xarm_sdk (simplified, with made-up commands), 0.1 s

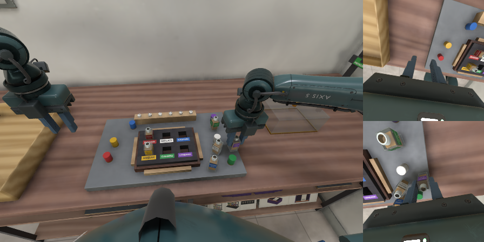R 406 -214 68, 0 1 -100, 6 -100 -1, 29. L 429 278 161, 1 1 -100, -1 -100 -1, 36. Base. Camera 110 -8 478, 70 -7 -71, -10 -99 0
right.set_servo_cartesian([406.0, -214.4, 67.8, -179.5, 0.0, 3.5])
right.set_gripper_position(227)
left.set_servo_cartesian([429.3, 277.9, 161.3, -179.7, -0.3, -0.7])
left.set_gripper_position(276)
base.move(0.0, 0.0, 0.0)

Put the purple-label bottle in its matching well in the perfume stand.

right.set_servo_cartesian([406.1, -214.4, 67.8, -179.5, 0.0, 3.5])
right.set_gripper_position(2)
left.set_servo_cartesian([429.2, 277.9, 161.2, -179.7, -0.3, -0.7])
base.move(0.0, -0.1, 0.0)
